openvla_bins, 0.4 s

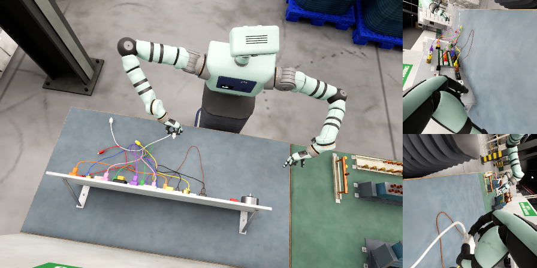R -145 6 1198, -9 77 63, 100 9 2, 7, tips 15 26 90, 16 52 91, 5 38 52. L 482 168 1165, -4 77 63, 100 0 7, 60, tips 13 10 103, 13 -89 104, 5 -37 62. Base. Camera 1290, 6 -35 -93

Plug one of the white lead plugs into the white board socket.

114 118 139 128 127 128 0 128 128 128 128 128 128 128 128 128 128 128 128 128 128 128 191 128 128 128 128 128 128 128 128 128 128 128 128
